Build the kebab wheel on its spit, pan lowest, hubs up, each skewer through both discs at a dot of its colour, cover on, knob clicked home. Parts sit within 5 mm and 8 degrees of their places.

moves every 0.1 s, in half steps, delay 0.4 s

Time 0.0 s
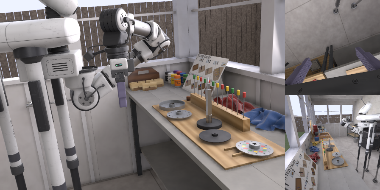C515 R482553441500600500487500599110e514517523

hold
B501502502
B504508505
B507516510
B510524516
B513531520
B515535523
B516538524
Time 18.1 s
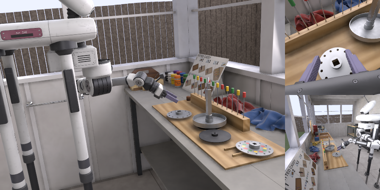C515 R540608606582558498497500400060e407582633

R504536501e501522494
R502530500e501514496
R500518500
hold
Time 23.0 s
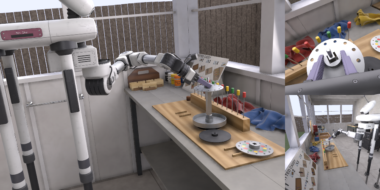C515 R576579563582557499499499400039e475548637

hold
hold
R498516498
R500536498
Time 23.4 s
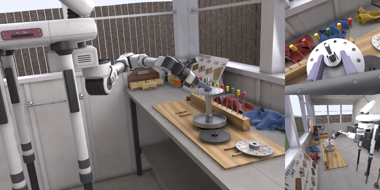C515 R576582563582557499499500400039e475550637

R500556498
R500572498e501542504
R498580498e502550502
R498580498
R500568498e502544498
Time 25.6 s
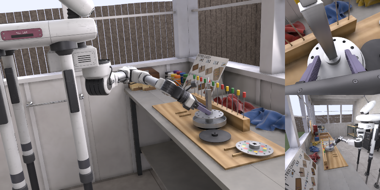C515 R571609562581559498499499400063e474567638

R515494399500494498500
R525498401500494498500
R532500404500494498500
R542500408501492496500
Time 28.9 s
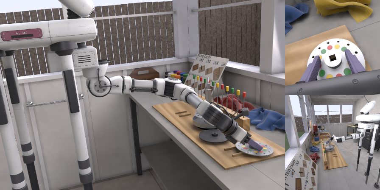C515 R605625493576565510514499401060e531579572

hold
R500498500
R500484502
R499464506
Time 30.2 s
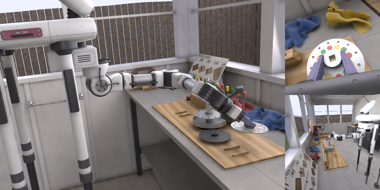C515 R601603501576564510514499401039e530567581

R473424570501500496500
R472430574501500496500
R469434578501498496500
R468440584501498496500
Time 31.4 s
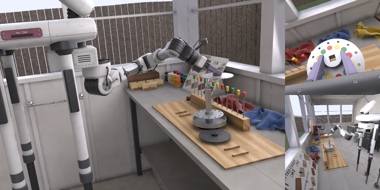C515 R581559551581558511514500401039e497553626

hold
hold
R502514500502500498500
R502530502
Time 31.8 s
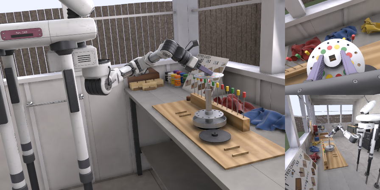C515 R576563563581558512514500401039e488558632

R500536502500500498500
R500532500
R500528500
R500522500
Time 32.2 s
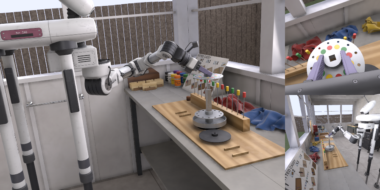C515 R576566563581557512514501401039e488560632

R498512498
R498504498
hold
hold
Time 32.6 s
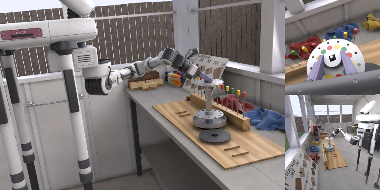C515 R576572563582557512515501401039e487563632

R500512500
R500524500498500502500
R500526498
R500522498500500502521
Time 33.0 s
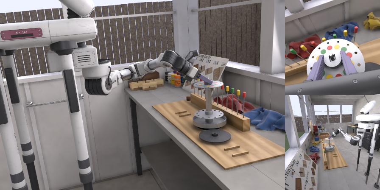C515 R576574563582557512515501401039e487564633

R500514498500500500500
hold
R500502500
hold
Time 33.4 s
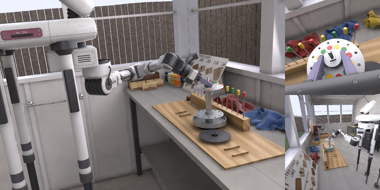C515 R576578563581557512515500401039e487567633

hold
hold
hold
R500496500e498486502
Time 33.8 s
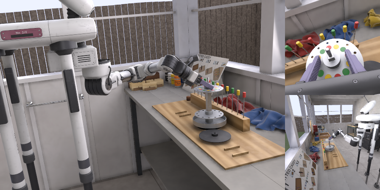C515 R576579563581557512515500401060e486568633

R500484500e498476502
R500466500e500464500
R500456500e500458500
R500454500e500456500
R500462500e500462500
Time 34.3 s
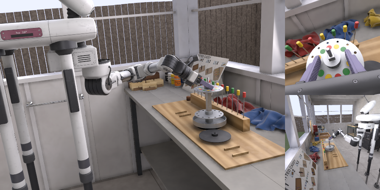C515 R576579563581557512515500401060e486566633

R500478500e500478500
Re500494500
hold
hold
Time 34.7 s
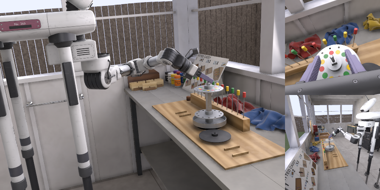C515 R576570563581557512515500401060e486558633

hold
R502488502499500506500
R505478505498498512474
R515478515496496520500
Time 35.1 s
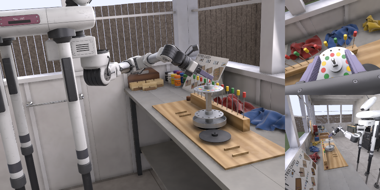C515 R576568563581557512515500401060e486555633

R528484526495496526500
R531496530494496529500
R529506532492494531500
R529512530492494531500
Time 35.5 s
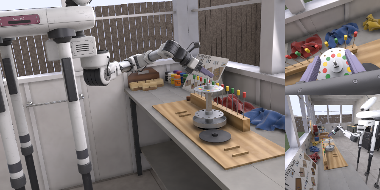C515 R578564565576564512516499401051e488551632

R527516528494494531500
R526520525494494531500
R523520527494494533500
R525520527494494533500
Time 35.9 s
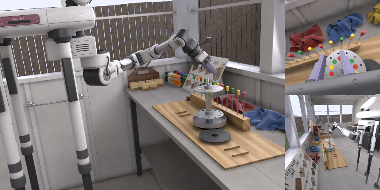C515 R583564571561579511520498402034e492548630

R527522528492494531500
R529526530492494529500
R531526530495496526500
R528522526497498516500
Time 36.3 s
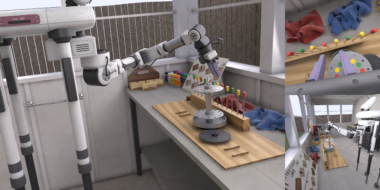C515 R590569577536593508525499403034e501545623

R521516518499498508500
R510508512
R503502505
hold
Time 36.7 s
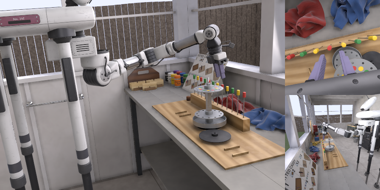C515 R595574583519598505528500404034e506544618

hold
R502516500
R502532502
R502542502
R502544502
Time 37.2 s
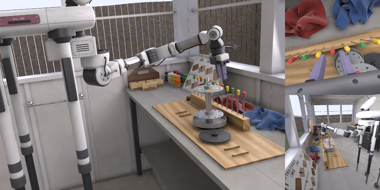C515 R597576585517598505529500404034e508544616

R502540502
R500532502
R500518502
R500506500
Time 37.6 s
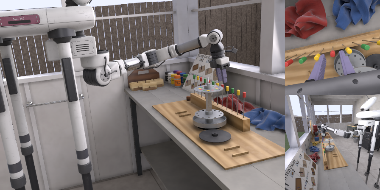C515 R598581585517598505528500404034e508547617

hold
R500500500500500500474
hold
hold
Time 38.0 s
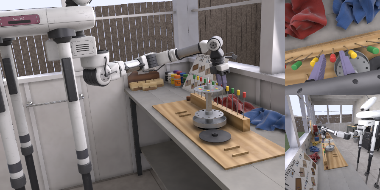C515 R598588586517598505529500404034e507550618

hold
hold
hold
R500496498
R500484498
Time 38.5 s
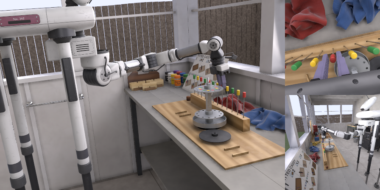C515 R598588586517598505529500404014e507551618

R500466498
R500440500
R500420500
R500408500
R498404498e505432485
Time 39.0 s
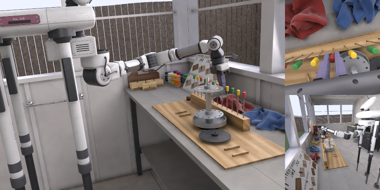C515 R598587586517598505529500404013e507550617

R497402493e495410483
R494400491e494412478
R490402486
R488406477
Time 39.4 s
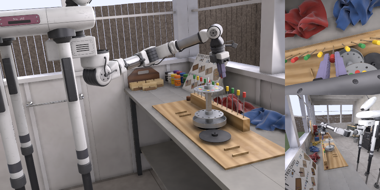C515 R598568586517598505529500404013e509537615

R480412464
R472420452
R468440443
R467460439
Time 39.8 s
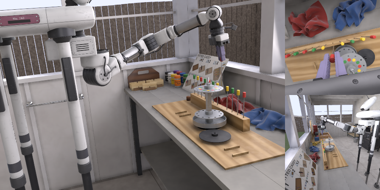C515 R597549584517598505529500404013e508524611

R473480450
R480492466
R491498484
R497500495
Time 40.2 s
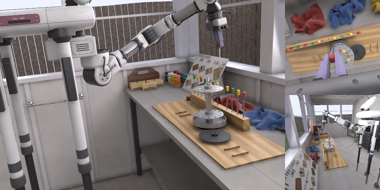C515 R590531572517598505529500404013e508513605

hold
hold
R509514506500500498500
R515526509
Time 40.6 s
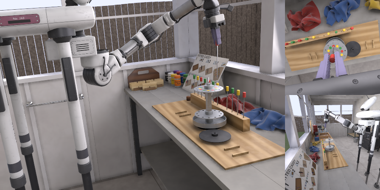C515 R587529566517598505529500404013e508512604

R511536508500500498500
R504538503
R500538500
R500542500
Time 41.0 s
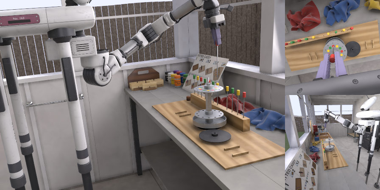C515 R587531566517598505529500404013e508513605

R500558500
R500572500
R500584500
R500592500e500550522
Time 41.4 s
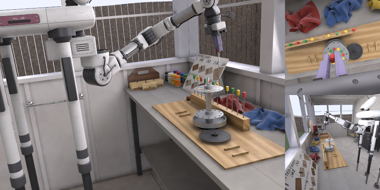C515 R589539567518598505529500404013e508517608

R500596500e500558522
R500592500e499550518
R500576500
R498558500
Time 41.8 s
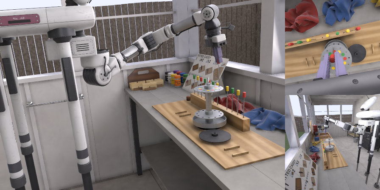C515 R589554567518598505529500404013e507524612

R498540500
R500526500500500500510
R500514500500500500507
R500506500
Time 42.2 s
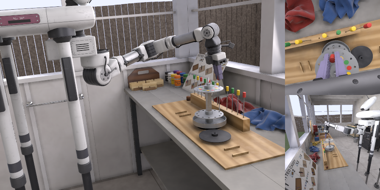C515 R589573567518598505529500404013e507535616

hold
hold
hold
hold
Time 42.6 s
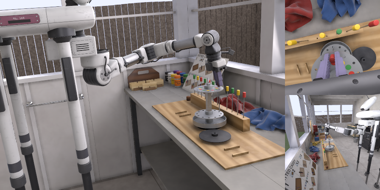C515 R589580567518598505529500404013e507538617

hold
R500486500
R502470502500500500514
R513456508
R528456515500500502500
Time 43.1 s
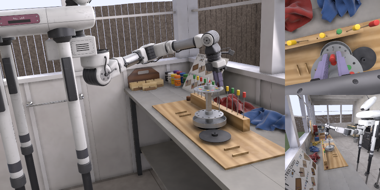C515 R589580567518598505529500404020e507538617

R544484527
R551516532500500502500
R544526527
R527518517
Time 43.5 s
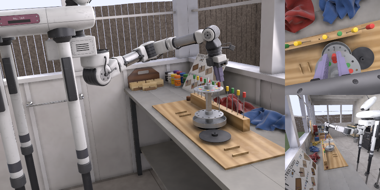C515 R591573568518598505529500404020e507535616

R513510508
hold
hold
hold
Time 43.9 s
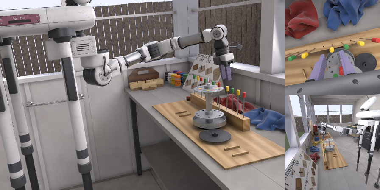C515 R600575574516599505529500404034e511535611

R500514500
R500532500
R500542500
R500544502
R500540502
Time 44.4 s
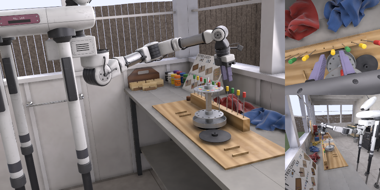C515 R601576575517598505529500404034e512536611

R500530500
R500518500
R500506500
hold
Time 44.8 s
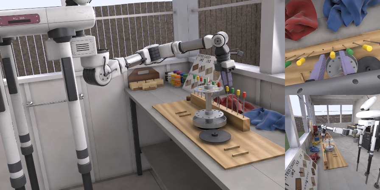C515 R601584575517598505529500404034e512540612

R500498500500500500474
hold
hold
hold
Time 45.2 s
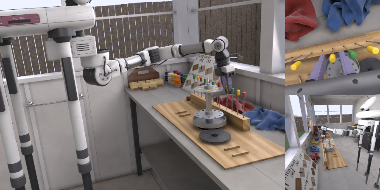C515 R601588575517598505529500404034e511542613

hold
hold
hold
hold
R500498500
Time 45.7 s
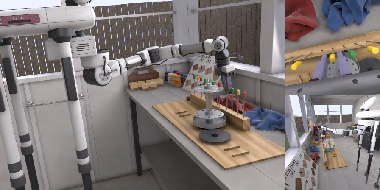C515 R601588575517598505529500404017e511542613

R500484500
R500464498
R500438498
R500418498
R500406500
R498400500e506456481
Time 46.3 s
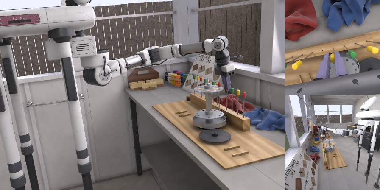C515 R601587575517598505529500404013e511541613

R498398500
R496398499
R492398499
R482402499
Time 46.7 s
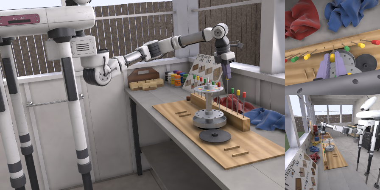C515 R601570575517598505529500404013e512532610

R466408498
R450418495
R434444494
R424472494
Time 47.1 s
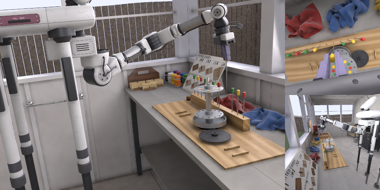C515 R600548575517598505529500404013e512522605

R438492494
R458500496
R480502498
hold
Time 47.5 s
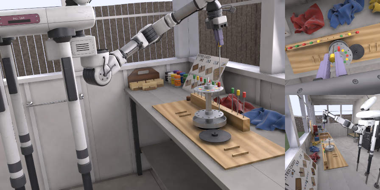C515 R590531573517598505529500404013e507513606

hold
hold
R495508513
R493518527500500498500e487520524
